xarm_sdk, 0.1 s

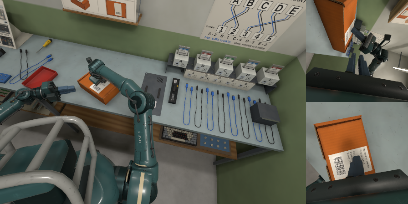R 574 102 85, 34 20 -92, 84 -51 20, 0. L 456 216 133, 41 -90 -10, 10 -6 99, 10. Base. Camera 48 -211 779, 52 -2 -86, 10 -99 8
right.set_servo_cartesian([573.5, 102.4, 84.8, 167.9, -20.0, 62.8])
right.set_gripper_position(0)
left.set_servo_cartesian([456.5, 215.6, 132.8, 95.5, 3.8, 25.0])
left.set_gripper_position(79)
base.move(0.0, 0.0, 0.0)

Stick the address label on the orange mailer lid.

right.set_servo_cartesian([574.3, 101.8, 80.8, 168.0, -19.9, 62.8])
right.set_gripper_position(11)
left.set_servo_cartesian([457.0, 215.4, 132.9, 95.4, 3.8, 25.0])
base.move(0.1, 0.0, 0.0)
